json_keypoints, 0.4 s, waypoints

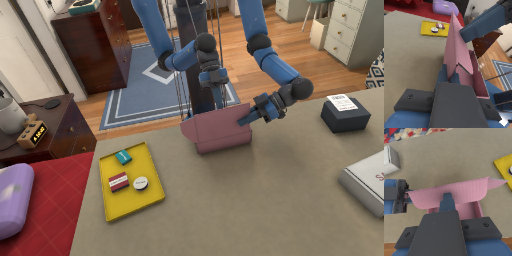R 562 6 203, 67 4 -74, 6 -100 -1, 0. L 588 73 141, -2 -91 -42, -100 0 3, 9. Base. Camera 1227 -103 716, -75 0 -66, 12 98 -14
{"right": {"points": [481.0, 0.5, 291.6, 561.2, 15.6, 203.1, 562.4, -4.4, 203.0]}, "left": {"points": [590.1, 181.7, 190.6, 573.8, 72.6, 141.1, 602.5, 72.5, 140.3]}, "base": [0.0, 0.0, 0.000]}

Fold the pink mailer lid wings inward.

{"right": {"points": [476.8, -1.5, 326.8, 556.2, 14.2, 237.7, 557.6, -5.7, 237.6]}, "left": {"points": [591.2, 181.8, 189.4, 579.1, 72.7, 139.8, 599.1, 72.6, 139.1]}, "base": [0.1, 0.0, 0.000]}
